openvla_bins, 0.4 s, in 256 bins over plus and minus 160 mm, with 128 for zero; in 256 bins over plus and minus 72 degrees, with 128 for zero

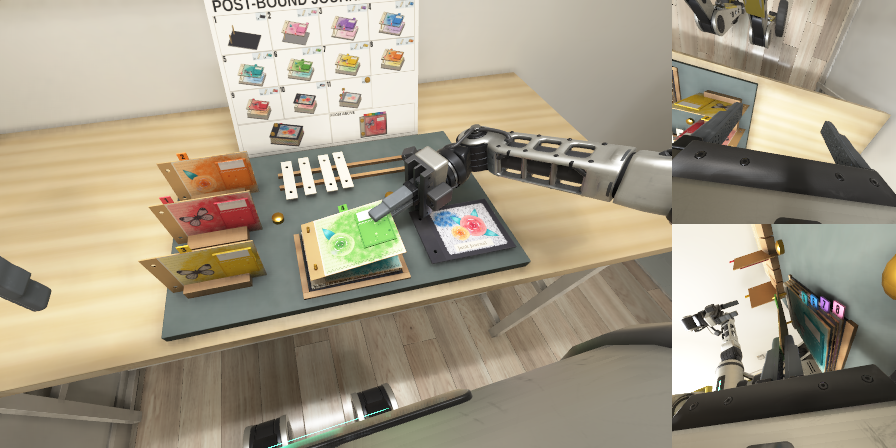R 68 -13 485, -83 55 -13, 22 53 82, 4. L -324 75 255, 0 58 81, -96 21 -15, 110. Base. Head -15 54. Camera 1251, 0 -58 -81

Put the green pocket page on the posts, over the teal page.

129 135 134 128 128 128 0 128 128 128 128 128 128 255 128 128 128 128 128
